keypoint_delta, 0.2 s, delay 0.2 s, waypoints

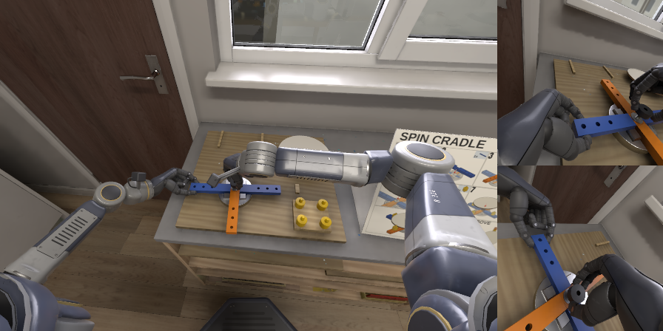R -44 519 370, 0 100 0, -50 0 87, 26, tips 15 26 124, 24 66 126, 6 67 125, -10 43 56, -22 42 51. L -184 556 374, 80 60 -2, -3 0 -100, 13, tips 15 -27 124, 16 -66 125, 6 -44 67, -10 -40 59, -21 -39 54. Base. Head 0 50. Camera 604, 0 76 65, 100 0 0

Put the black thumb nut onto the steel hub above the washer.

R500508500493501513508501487t501508498i499495498m500496499r500500500l500500501 L500500500501499513500499487t502480494i502519494m500499496r500499498l500499498 B500499500 E501500
